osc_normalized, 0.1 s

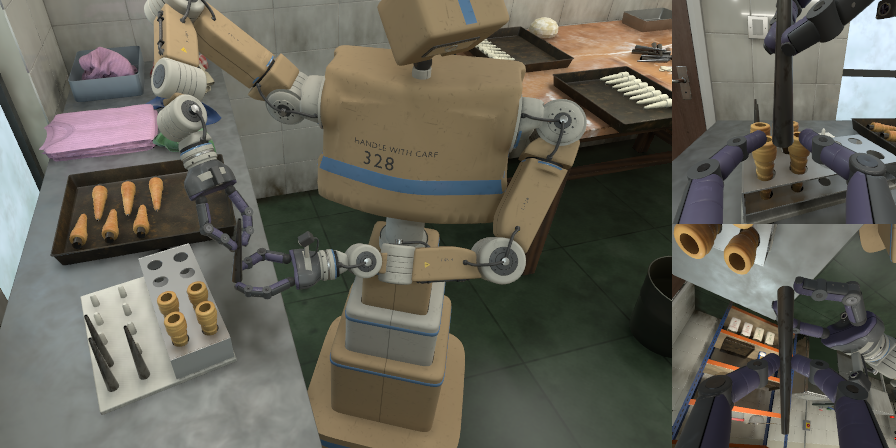R 403 -268 263, 41 51 -75, -84 53 -10, 7, tips 0 -11 146, 0 13 146. L 404 -267 176, 44 -90 2, -90 -44 7, 30, tips 0 22 146, 0 -24 147. Base. Camera 1025 70 863, -75 -19 -63, -24 97 0

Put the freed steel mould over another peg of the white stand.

[0.000, 0.000, 0.000, 0.000, 0.000, 0.000, 1.00, 0.000, 0.000, 0.000, 0.000, 0.000, 0.000, 0.000, 0.000, 0.000, 0.000, 0.000, 0.000, 0.40, 0.000, 0.000, 0.000, 0.000, 0.000, 0.000, 0.000, 0.000, 0.000]
